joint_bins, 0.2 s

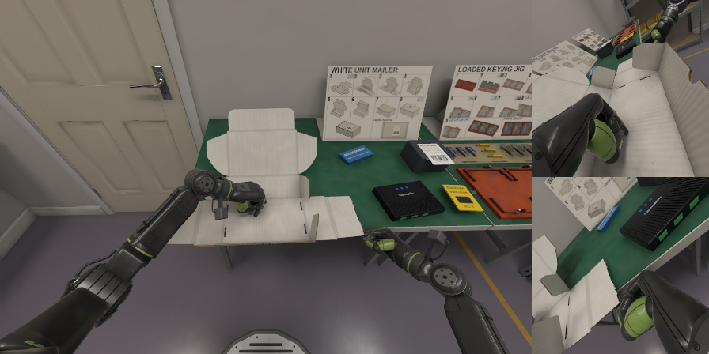R joints -20 27 14 105 76 -44 40, 408 -280 -8, 34 88 -34, 81 -45 -36, 0, tips 21 44 80, 18 47 124, 6 44 74, -10 40 66, -23 39 60. L joints 33 21 -38 90 65 -66 -31, 480 24 13, -2 -20 -98, -40 90 -17, 0, tips 21 -44 80, 19 -37 119, 6 -44 74, -10 -40 66, -22 -38 59. Torso joints 446. Base. Head 0 47. Camera 100 -1 585, 68 0 -73, 0 -100 0

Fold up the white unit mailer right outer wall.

134 136 131 139 138 118 131 0 128 128 128 128 128 128 128 128 128 128 128 128 128 128 128 128 128 128 128 128 128 128 0 128 128 128 128 127 128 128 128 128 128 128 128 128 128 128 128 128 128 128 128 128
